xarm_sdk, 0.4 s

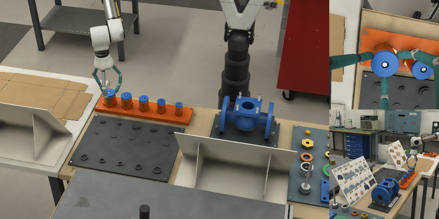R 408 -521 77, 0 4 -100, 35 94 4, 52, tips 0 -30 198, 28 17 199, -29 18 199. Base. Camera 2029 156 1445, -74 -19 -65, -24 97 -2
arm.set_servo_cartesian([408.3, -520.6, 76.7, 177.9, -1.0, 159.8])
arm.set_gripper_position(252)
arm.move_thumb(0.0, -30.2, 198.0)
arm.move_index(28.3, 17.2, 199.3)
arm.move_middle(-28.5, 17.8, 199.0)
base.move(0.0, 0.0, 0.0)

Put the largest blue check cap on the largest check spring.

arm.set_servo_cartesian([408.1, -519.9, 95.8, 177.9, -1.1, 159.8])
arm.set_gripper_position(281)
arm.move_thumb(0.0, -33.5, 198.0)
arm.move_index(30.6, 18.6, 199.3)
arm.move_middle(-30.8, 19.1, 199.0)
base.move(0.2, 0.0, 0.0)
